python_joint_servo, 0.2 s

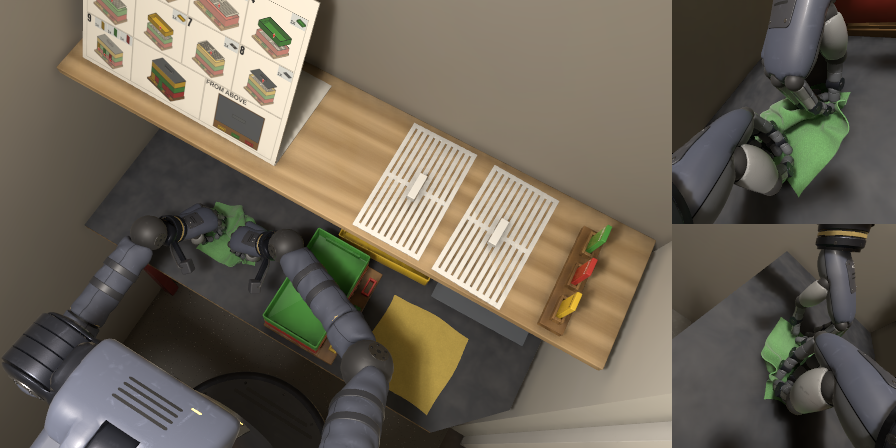R joints 49 -6 -84 56 74 -44 -40, 438 201 734, 0 2 -100, -4 100 2, 0, tips 17 43 122, 21 57 125, 3 46 125, -12 47 122, -28 49 109. L joints -12 23 5 105 36 -58 -21, 432 301 733, 2 -1 -100, -94 34 -2, 5, tips 17 -43 119, 20 -59 123, 4 -67 124, -12 -65 122, -28 -67 109. Torso joints 725. Base. Camera 160 -166 2115, 31 16 -94, 51 -86 3
right.servo_j([0.860, -0.107, -1.469, 0.978, 1.300, -0.763, -0.702])
right.gripper.move(0.000)
right.move_thumb(0.017, 0.043, 0.122)
right.move_index(0.021, 0.057, 0.125)
right.move_middle(0.003, 0.046, 0.125)
right.move_ring(-0.012, 0.047, 0.122)
right.move_little(-0.028, 0.049, 0.109)
left.servo_j([-0.210, 0.397, 0.080, 1.836, 0.635, -1.010, -0.370])
left.gripper.move(0.005)
left.move_thumb(0.017, -0.043, 0.119)
left.move_index(0.020, -0.059, 0.123)
left.move_middle(0.004, -0.067, 0.124)
left.move_ring(-0.012, -0.065, 0.122)
left.move_little(-0.028, -0.067, 0.109)
torso.move(0.725)
base.move(0.000, 0.000, 0.000)

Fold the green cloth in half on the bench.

right.servo_j([0.858, -0.109, -1.468, 0.967, 1.301, -0.764, -0.710])
right.move_thumb(0.017, 0.055, 0.117)
right.move_index(0.020, 0.048, 0.121)
right.move_middle(0.004, 0.041, 0.122)
right.move_little(-0.027, 0.050, 0.109)
left.servo_j([-0.207, 0.397, 0.079, 1.831, 0.635, -1.010, -0.370])
left.gripper.move(0.000)
left.move_thumb(0.016, -0.039, 0.121)
left.move_index(0.021, -0.058, 0.124)
left.move_middle(0.004, -0.063, 0.124)
left.move_ring(-0.012, -0.061, 0.122)
left.move_little(-0.028, -0.062, 0.109)
